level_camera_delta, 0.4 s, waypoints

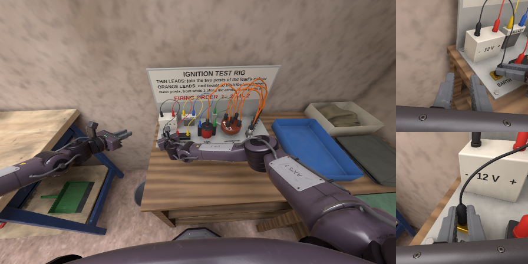R -195 594 501, -44 43 79, 88 0 48, 13. L -354 498 438, 40 42 82, 90 0 -44, 22. Base. Head -3 48. Camera 644, 0 75 66, 100 0 0

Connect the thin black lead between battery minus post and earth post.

R500497499500500501515 L500500500 B500500500
